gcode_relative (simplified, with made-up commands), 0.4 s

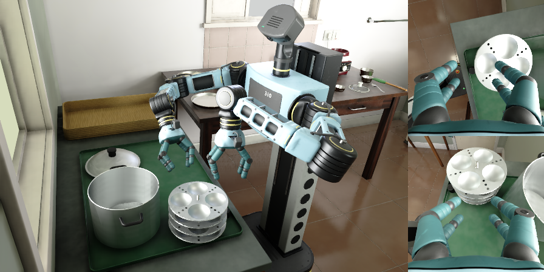R 485 73 155, 0 74 -68, 100 0 0, 50, tips 19 -33 131, 19 33 131, -19 33 131, -19 -33 131. L 404 243 209, 10 24 -96, 95 -30 2, 64, tips 19 40 131, 19 -40 131, -19 -39 131, -19 39 131. Base. Camera 848 902 767, -41 -77 -49, -89 45 4

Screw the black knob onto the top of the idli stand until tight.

T1 G91 G1 X0.0 Y0.0 Z0.0 A0.0 B0.0 C0.0 S50.1
T2 G91 G1 X-16.0 Y-13.8 Z0.0 A-3.8 B0.5 C27.4 S64.1
